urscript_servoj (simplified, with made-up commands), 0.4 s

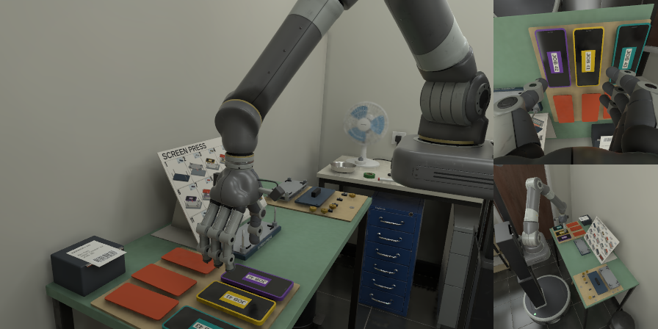R joints -63 42 -23 109 17 40 -70, 430 365 125, 1 1 -100, 13 99 1, 103, tips 0 -65 176, 30 62 178, 0 62 178, -30 62 178. Torso joints 875. Base. Camera 89 968 481, 46 -85 -24, -88 -48 2
servoj([-1.0983, 0.7280, -0.3965, 1.9003, 0.3013, 0.6930, -1.2225])
rq_move(82)
set_thumb([0.000, -0.065, 0.176])
set_index([0.030, 0.062, 0.178])
set_middle([0.000, 0.062, 0.178])
set_ring([-0.030, 0.062, 0.178])
set_torso([0.875])
set_base([0.000, 0.000, 0.0000])

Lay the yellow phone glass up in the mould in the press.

servoj([-1.1393, 0.7900, -0.3575, 1.8277, 0.3005, 0.6918, -1.2383])
rq_move(81)
